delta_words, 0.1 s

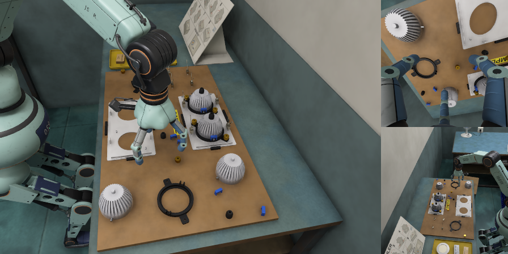R -65 499 461, -1 100 1, 57 0 82, 107, tips 0 -63 147, 53 31 147, -53 31 147. Base. Camera 637, 3 69 73, 100 -4 0

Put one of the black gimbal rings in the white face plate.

R right 29 down 28 near 47 cw 18 close 1t500501499i500500500m500500500 B500500500
